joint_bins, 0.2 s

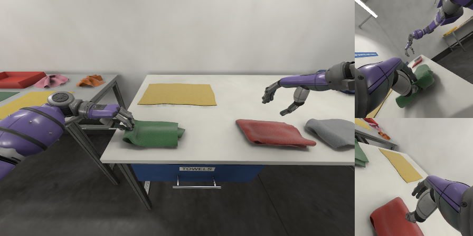R joints 148 81 -102 105 97 -53 -1, 550 -337 938, 13 6 -99, 90 41 14, 50, tips 15 14 124, 21 79 125, 4 80 125, -13 80 122. L joints 82 50 -37 75 130 -83 -79, 536 193 840, 0 -57 -82, 0 82 -57, 4, tips 14 -40 123, 22 -58 125, 4 -59 126, -13 -54 122. Torso joints 279. Base. Head 0 40. Camera 209 0 1170, 76 0 -65, 0 -100 0

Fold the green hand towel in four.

128 128 128 128 128 128 128 134 128 128 128 128 128 128 128 128 128 128 128 128 131 131 121 125 129 128 124 0 128 128 128 128 128 128 128 128 128 128 128 128 128 128 128 128 128 128
